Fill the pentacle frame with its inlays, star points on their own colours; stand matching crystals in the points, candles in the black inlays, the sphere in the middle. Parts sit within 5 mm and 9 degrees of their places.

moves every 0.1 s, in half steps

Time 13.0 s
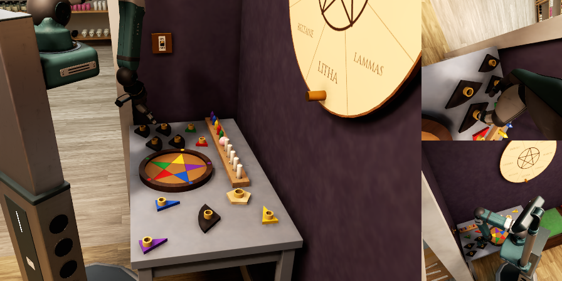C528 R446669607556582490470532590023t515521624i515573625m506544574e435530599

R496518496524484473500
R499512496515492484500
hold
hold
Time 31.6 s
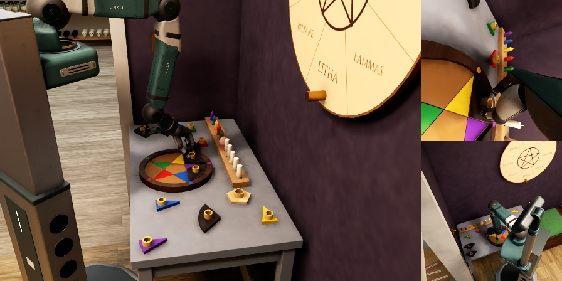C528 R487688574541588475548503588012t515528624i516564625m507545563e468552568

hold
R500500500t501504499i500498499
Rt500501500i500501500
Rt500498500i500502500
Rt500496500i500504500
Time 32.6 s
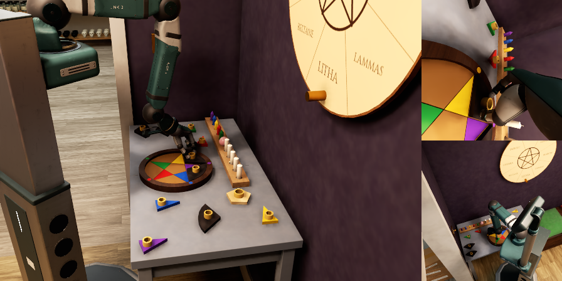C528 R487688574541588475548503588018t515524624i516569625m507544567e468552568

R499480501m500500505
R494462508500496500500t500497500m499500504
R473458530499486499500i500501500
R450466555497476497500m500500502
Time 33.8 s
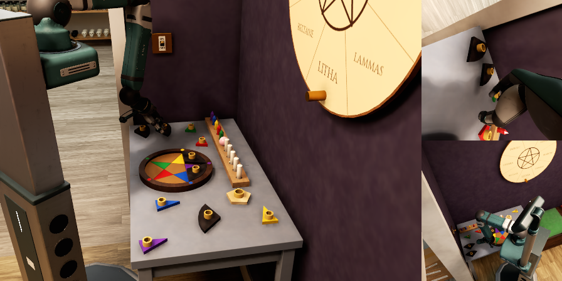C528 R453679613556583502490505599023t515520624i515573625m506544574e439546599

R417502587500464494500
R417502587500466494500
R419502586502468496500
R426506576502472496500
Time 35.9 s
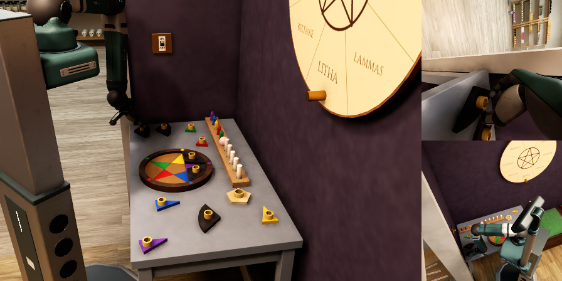C528 R428690640557579522457506590023t515520624i515573625m506544574e415556610

R499514499
R499506499
R500502500t500503500i500496500
hold
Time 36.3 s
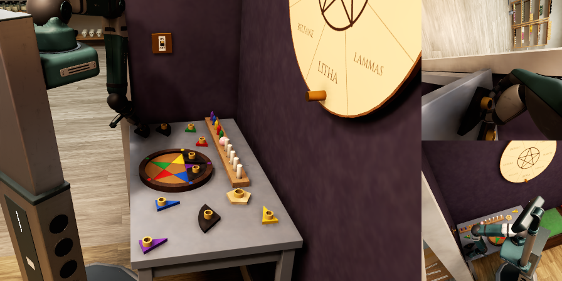C528 R428692640557579522457506590017t515524624i515569625m506544574e415558609

Rt500503500i500496500
Rt500503500i500496500
Ri500496500
Rt500503500i500498500
R500500500500502503500t500501500
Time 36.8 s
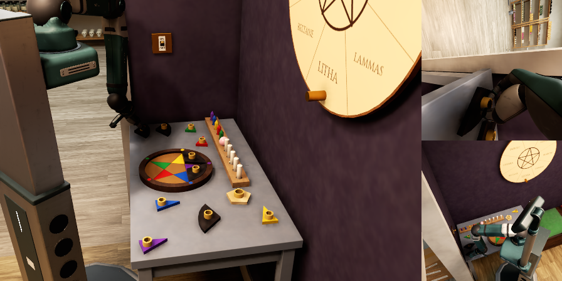C528 R428691640557579522457506590012t515527624i515565625m506544574e415558609

R503498503495514515500t500505499i501495498m500500498
R504496504490526528500t500507498i501493498m500500497
R505496506487538536500m500500497
R507496507488546543500i501493499m500500497
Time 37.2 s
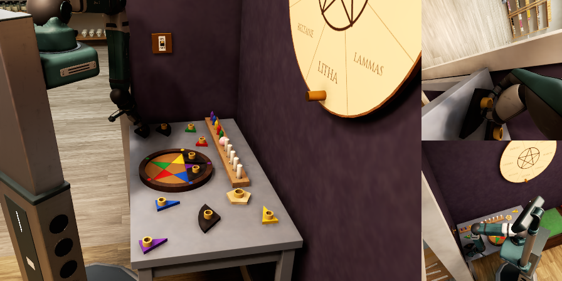C528 R428691640544589508472505596011t515528624i516564625m506544571e417553609

R507496505491552544500t501507499m500500497
R507496502497554541500m500500497
R510498502500556538500i500494498m500500497
R510498502504558537500
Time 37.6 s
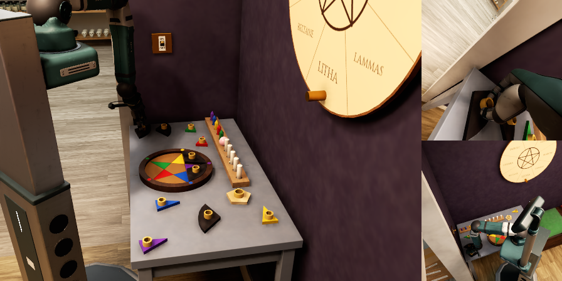C528 R429691640514599493511505599011t515528624i516564625m506544568e420549609

R507498499508558536500m500500497
R507500496511556533500
R507500496512550527500m500500497
R507498496512540522500
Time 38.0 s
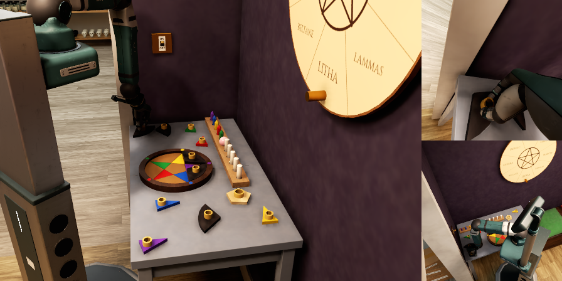C528 R429691640488599500549506587011t515528624i515564625m506544565e423550608

R504484496508522512500
R503464494503508503500m500501499
R509442478500504500500
R517432454499506499500
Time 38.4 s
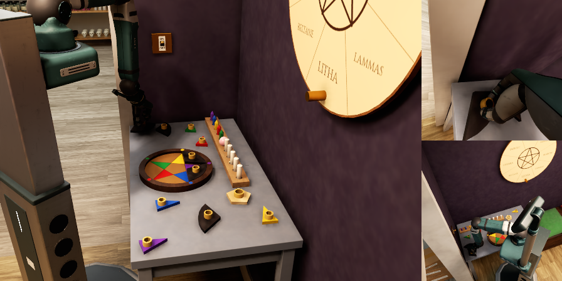C528 R430684638483598506558505581011t515528624i515564625m506545563e424543607

R531448422497510497500
R542472396497514497500
R546490384497518497500
R547498380497522497500
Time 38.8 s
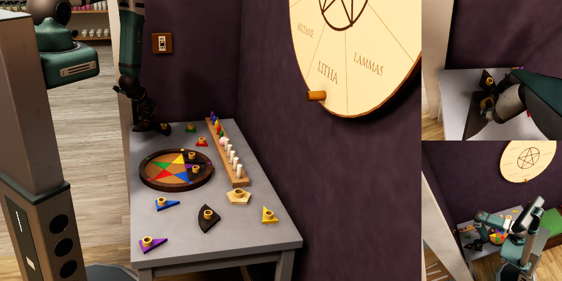C528 R437676621485599506565505576012t515528624i515564625m506545563e435536601

R547502380496524496500
R549500379496526496500
R549500379494528497500
R549500379494530497500
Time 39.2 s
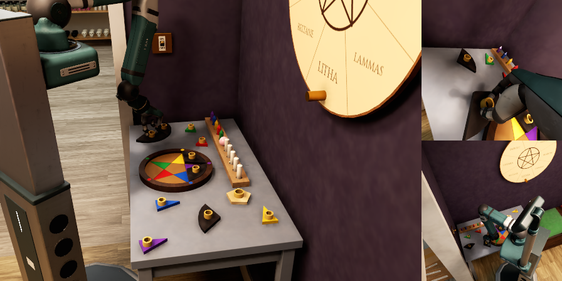C528 R448676592489599506580505560012t515528624i515564625m506545563e452539589

R550500377494534497500
R550500377494536497500
R550500377494538497500
R549500376493540498500
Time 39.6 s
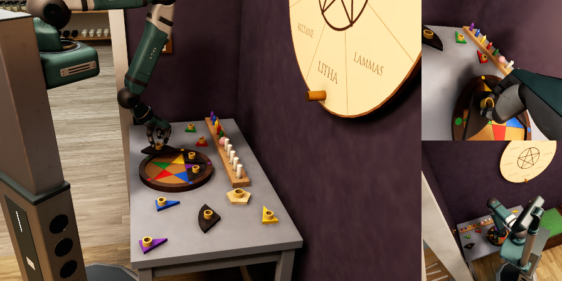C528 R458676567493600505593505537012t515528624i515564625m506545563e468542567

R549502376493540498500
R547502380494540500500
R538510402496532498500
R528522428496522498500
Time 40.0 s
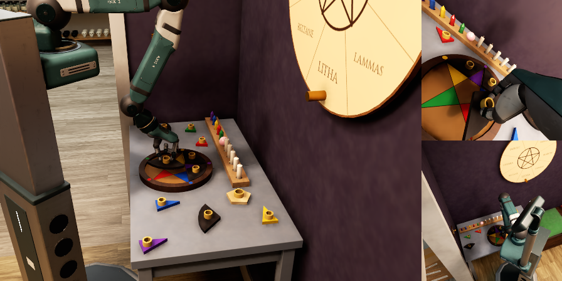C528 R468677544494600504599506510012t515528624i515564625m506545563e477542541

R516530458497512500500
R506532483
R502520493
hold
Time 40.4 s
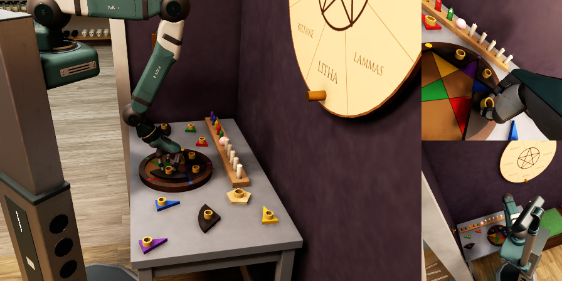C528 R470683539494600503600506504012t515528624i515564625m506545563e478547535

R501500499
R500500500
hold
hold
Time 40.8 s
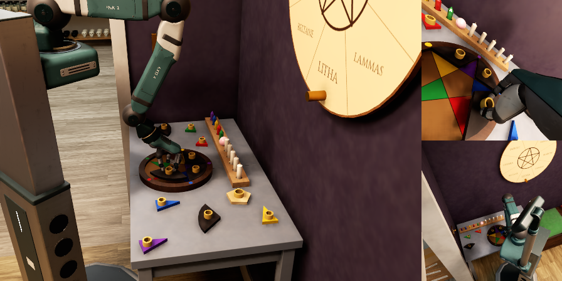C528 R470683538494600503600506504012t515528624i515564625m506545563e478547535

R501506501499498499500
R504512502497496497500
R504514502
R501516501
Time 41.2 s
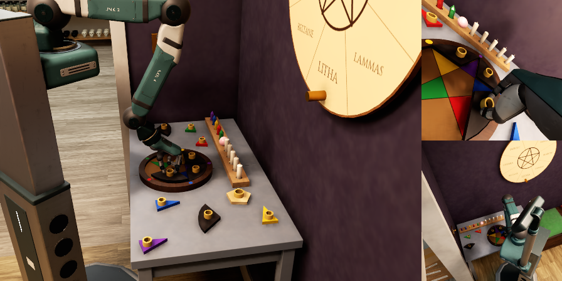C528 R470685539495600502600504506012t515528624i515564625m506545563e478550535

R499516501
R499514501500498500500
R502508496497498500500
R505502490496496501500
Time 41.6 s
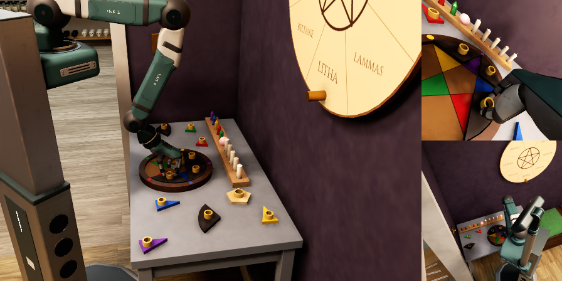C528 R470688538495600501600505507012t516528624i515564625m506545563e478553535

R505500493497498500500
hold
hold
R501500499499498499500
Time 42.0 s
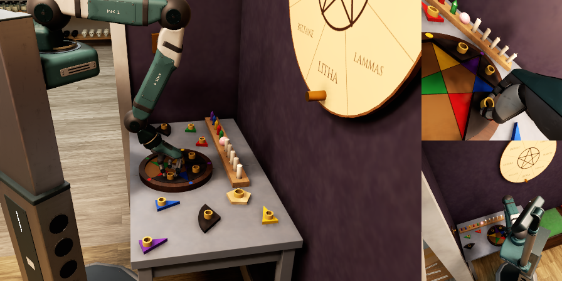C528 R471688538495600500600505508012t516528624i515564625m506545563e478552534

R503502500497496500500
R503502500
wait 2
Rt500506498i501496499
Rt500502500i500499500
R500500500t500499500i500501500
Rt500497500i500503500
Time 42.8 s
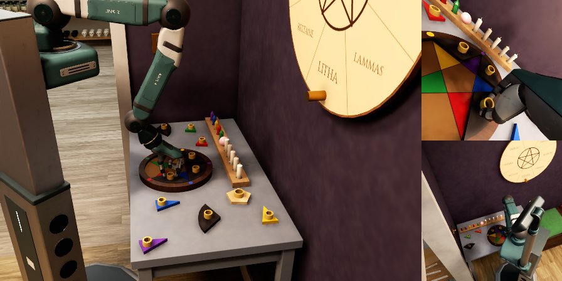C528 R471688537496600498599505510014t516526625i515564625m506545563e478552534

R500500500t500496500i500505500
Ri500504500
Rm500499503
Ri500502500m500499506
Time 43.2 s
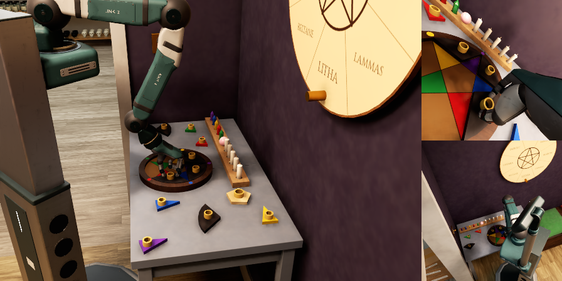C528 R471688537496600498599505510019t516523625i515569625m506544564e478552534

R500496500t500497500i500504501
R501482499m500500506
R505466493497498500500i500503500m500500506
R518460472492498497500
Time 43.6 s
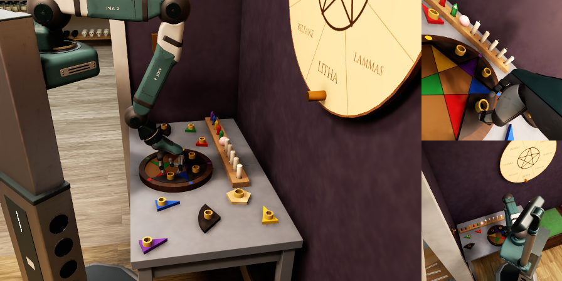C528 R472683536496600497599504510023t516520625i515573625m506543572e478548534

R536462448487498495500
R551478428482496495500
R559492416478494493500
R560500412475490493500
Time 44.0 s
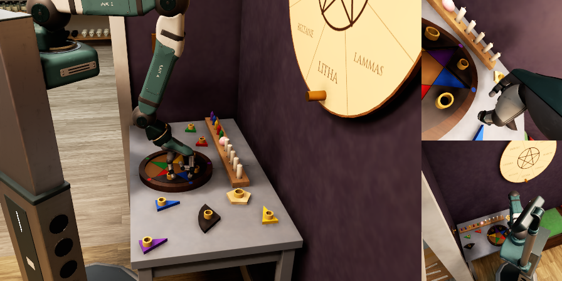C528 R484679520501598483599501514024t516520625i515573625m506544574e478541521

R559500410470486495500
R560500409472486496500
R560502409472486496500
R559502413475488499500
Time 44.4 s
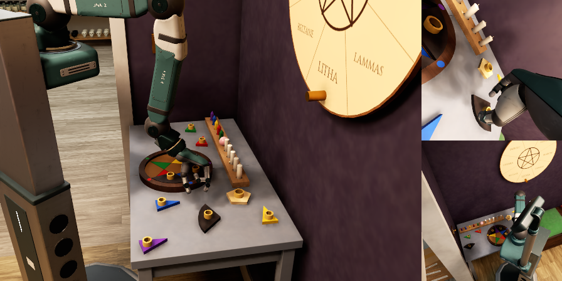C528 R497679500507593463597503524024t516520625i515573625m506544574e476541509

R551506420477492499500
R535518443485494498500
R517528471492496500500
R507520490
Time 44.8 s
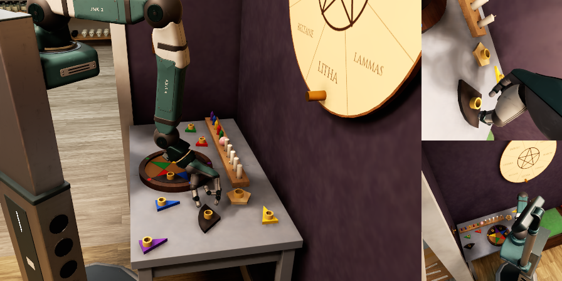C528 R504683490508589454596505527024t516520625i515573625m506544574e475545502

hold
hold
hold
R500518497
R502534496
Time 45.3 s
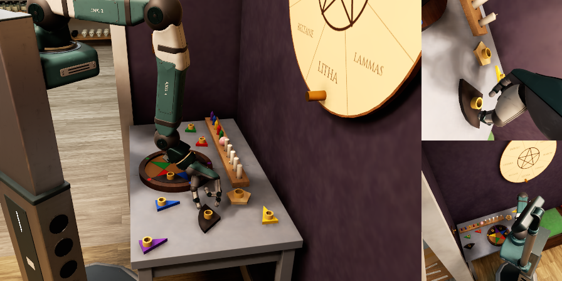C528 R504684490508589454596505527024t516520625i515573625m506544574e474547502

R500534497
R499526499t500506500i500496500
R500516500
R499508501t500506500i500496500
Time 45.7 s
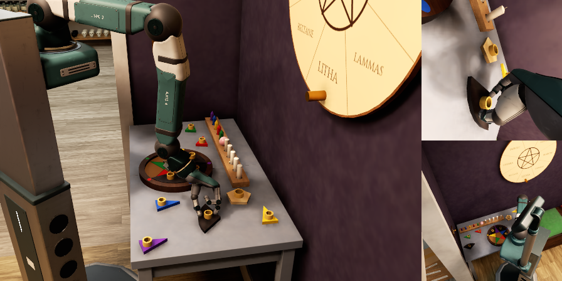C528 R504691489508588454596505527018t516524625i515571625m506544574e474553502

Rt500505500i500496500
Rt499505500i499496500
Rt499505500i499496500
Rt499505500i500496500
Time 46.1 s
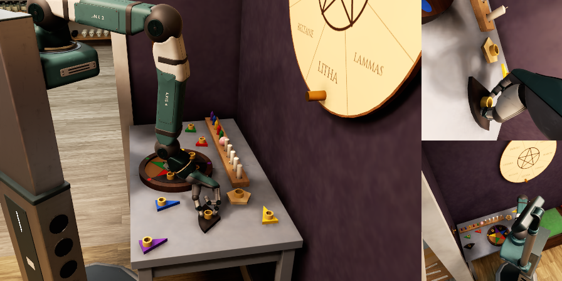C528 R504691489508588454596505527011t515529625i515567625m506544574e474553502

Rt500502499i501497499
Rt501506498i502494498m500500498
Rt501507497i501492498m500500497
Rt501508498m500500497
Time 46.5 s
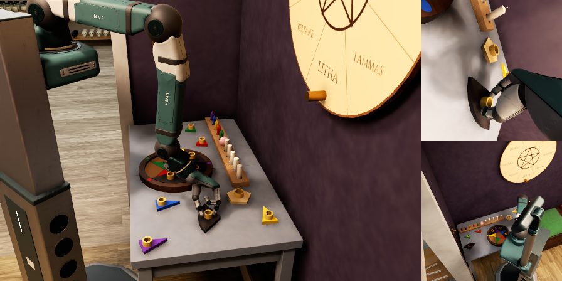C528 R504691489508588454596505527010t515530624i516566625m507544572e474553502

Rm500500497
R503500500m500500497
Rm500500497
R500498500
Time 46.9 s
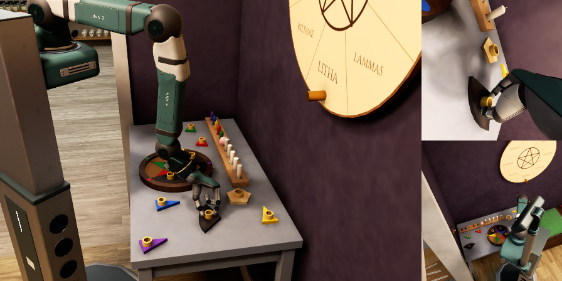C528 R504691489508589454596505527010t516530624i515566625m507544568e474553502

Rm500500497
hold
R501500499507508502500
R502498496518520505500m500500497
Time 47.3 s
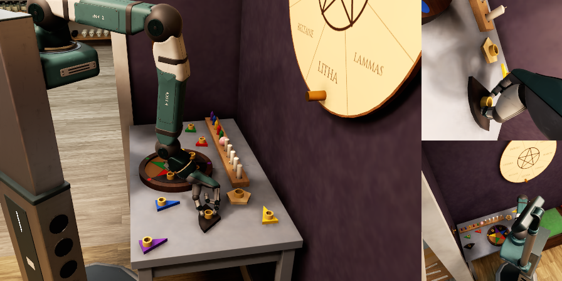C528 R504691489507589456597505525010t516530624i515566625m507544566e474553502

R503496494528534504500
R505496493535546503500
R503496492538552500500t500507498m500501499
R500496492538554497500
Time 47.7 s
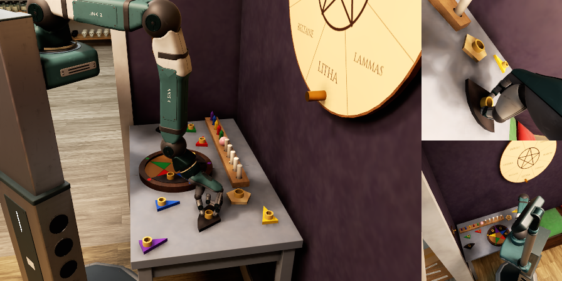C528 R505691489495598479600504495010t516530624i515566625m507544563e474550499

R499498493536556494500
R499500493534556490500
R497500494530552488500
R496500496525544488500
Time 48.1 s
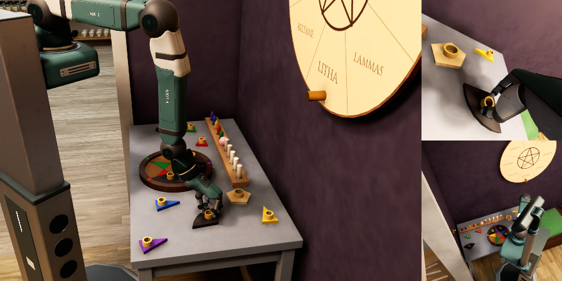C528 R505691488498600507590505456010t515530624i515566625m507545563e472549496

R496490496516530491500
R499472499
R490450512500498500500
R475432534499490501500
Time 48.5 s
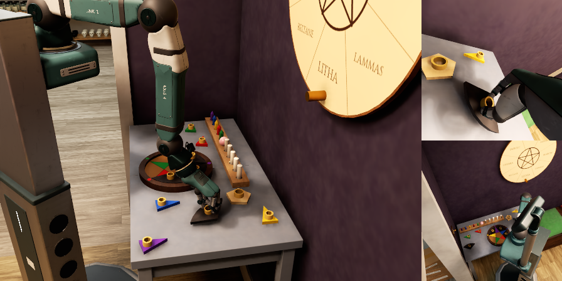C528 R504685489503599514584505446010t515530624i515566625m507545563e472544496

R456438562497484503500
R440464585494476503500
R428486599494470503500
R425496605494466503500
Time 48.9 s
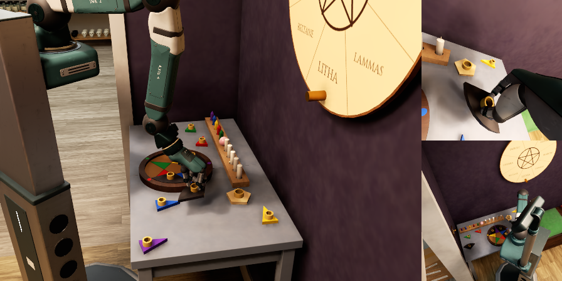C528 R491676505500599510592504460010t515530624i515566625m507545563e474535505

R426500606494464503500
R425502607494460503500
R426502606494456503500
R425500607494454503500
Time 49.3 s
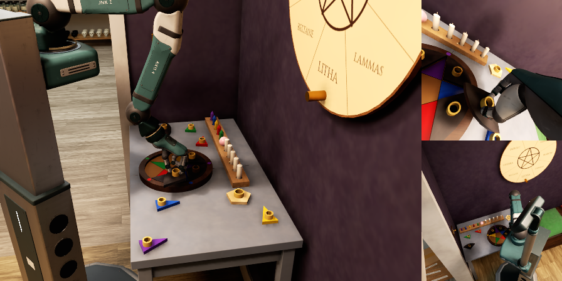C528 R475676527496600504599504489010t515530624i515566625m507545563e478539522

R423500609496450501500
R425502607494448500500
R432508598497450500500
R444516581497458500500
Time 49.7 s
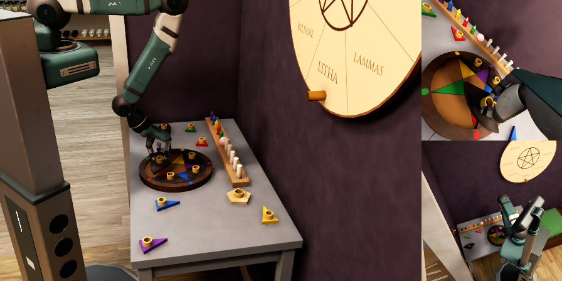C528 R459676548496600498597505526010t515530624i515566625m507545563e476545548

R461526555500472500500
R482534528500486500500
R494528511
hold
